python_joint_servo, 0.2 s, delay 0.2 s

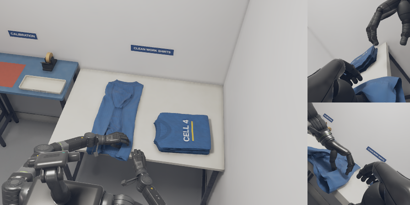R joints -1 49 -31 117 -21 -22 64, 445 -195 877, 58 22 -79, 74 28 61, 59, tips 15 10 124, 21 84 125, 4 84 125, -13 85 122, -28 87 109. L joints 59 9 -90 45 -5 31 64, 556 -110 837, 20 -59 -78, -24 74 -63, 29, tips 15 -25 124, 21 -69 125, 4 -70 125, -12 -69 122, -28 -72 109. Torso joints 350. Base. Camera -436 -375 2444, 65 6 -76, 14 -99 4
right.servo_j([-0.021, 0.854, -0.549, 2.034, -0.372, -0.383, 1.110])
right.gripper.move(0.059)
right.move_thumb(0.015, 0.010, 0.124)
right.move_index(0.021, 0.084, 0.125)
right.move_middle(0.004, 0.084, 0.125)
right.move_ring(-0.013, 0.085, 0.122)
right.move_little(-0.028, 0.087, 0.109)
left.servo_j([1.027, 0.152, -1.578, 0.791, -0.088, 0.539, 1.120])
left.gripper.move(0.029)
left.move_thumb(0.015, -0.025, 0.124)
left.move_index(0.021, -0.069, 0.125)
left.move_middle(0.004, -0.070, 0.125)
left.move_ring(-0.012, -0.069, 0.122)
left.move_little(-0.028, -0.072, 0.109)
torso.move(0.350)
base.move(0.000, 0.000, 0.000)

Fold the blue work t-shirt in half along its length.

right.move_middle(0.004, 0.085, 0.125)
right.move_ring(-0.013, 0.084, 0.122)
right.move_little(-0.027, 0.087, 0.109)
left.servo_j([1.021, 0.156, -1.574, 0.776, -0.085, 0.568, 1.116])
left.gripper.move(0.014)
left.move_thumb(0.015, -0.030, 0.124)
left.move_index(0.021, -0.063, 0.125)
left.move_middle(0.004, -0.064, 0.125)
left.move_ring(-0.012, -0.063, 0.122)
left.move_little(-0.028, -0.065, 0.109)
